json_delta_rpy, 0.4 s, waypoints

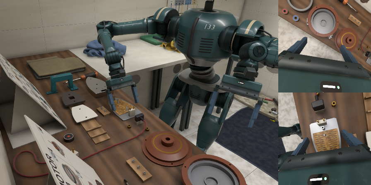R 457 -117 37, 12 48 -87, 97 -25 -1, 109. L 451 316 174, 49 5 -87, 10 -99 0, 110. Base. Camera 1079 460 558, -68 -55 -48, -64 76 4

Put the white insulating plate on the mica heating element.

{"right": {"position": {"x": 2.2, "y": -34.8, "z": 44.4}, "rotation": {"roll": 0.0, "pitch": -0.1, "yaw": -0.6}, "grip": 1.00}, "left": {"position": {"x": -0.1, "y": 0.2, "z": 0.0}}, "base": {"forward": -0.2, "left": 0.1, "turn_left": 0.0}}
